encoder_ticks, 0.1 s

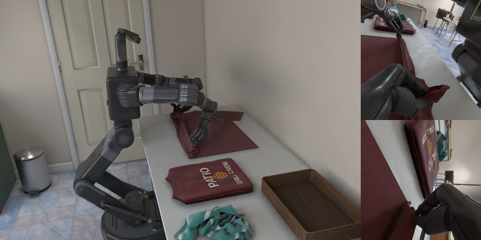R joints 101 36 -125 96 -80 112 -49, 345 -302 868, -66 -1 -75, 1 -100 0, 0, tips 14 41 124, 19 53 126, 5 46 123, -12 47 122, -27 49 110. L joints 62 43 -66 86 127 -96 -29, 338 155 912, -78 -1 -63, -1 100 0, 2, tips 15 -35 125, 21 -52 126, 3 -52 126, -13 -48 122, -28 -49 110. Torso joints 272. Base. Camera 22 -1891 1667, 15 91 -38, 98 -18 -7
3199,2461,628,3138,1140,3326,1488,0,14,41,124,19,53,126,5,46,123,-12,47,122,-27,49,110,2757,2538,1303,3030,3497,953,1718,2,15,-35,125,21,-52,126,3,-52,126,-13,-48,122,-28,-49,110,272,0,0,2048

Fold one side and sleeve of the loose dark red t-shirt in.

3187,2443,628,3099,1136,3329,1465,0,19,70,109,20,33,117,5,42,120,-12,48,122,-27,49,110,2762,2501,1298,2949,3495,921,1692,0,19,-69,109,19,-32,117,4,-43,121,-13,-47,122,-27,-50,110,272,0,0,2048
